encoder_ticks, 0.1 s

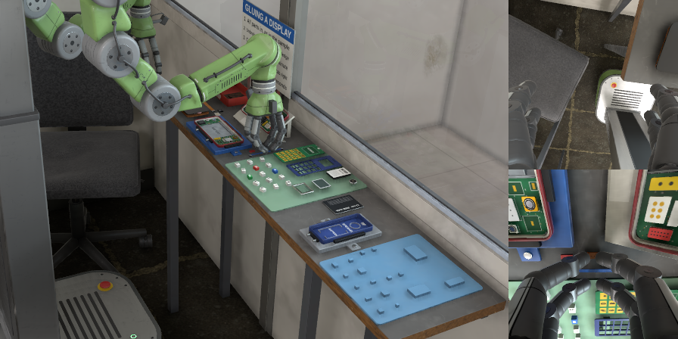R joints -5 4 22 82 117 140 127, 500 -202 18, 0 -16 -99, 100 2 0, 5, tips 18 -11 146, 18 11 146, -18 11 146, -18 -11 147. L joints 23 -35 59 92 67 -156 140, 352 314 78, 0 0 -100, 12 -99 0, 126, tips 18 74 147, 18 -74 147, -18 -74 147, -18 74 147. Torso joints 740. Base. Camera -405 -1746 961, 43 76 -49, 88 -47 5
1994,2092,2303,2985,3377,3637,3493,5,18,-11,146,18,11,146,-18,11,146,-18,-11,147,2314,1645,2723,3093,2808,277,3642,126,18,74,147,18,-74,147,-18,-74,147,-18,74,147,740,0,0,2048

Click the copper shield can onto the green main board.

1994,2092,2303,2985,3378,3637,3493,0,18,-7,146,18,7,146,-18,7,146,-18,-6,147,2314,1645,2724,3093,2808,276,3642,126,18,74,147,18,-74,147,-18,-74,147,-18,74,147,740,0,0,2048
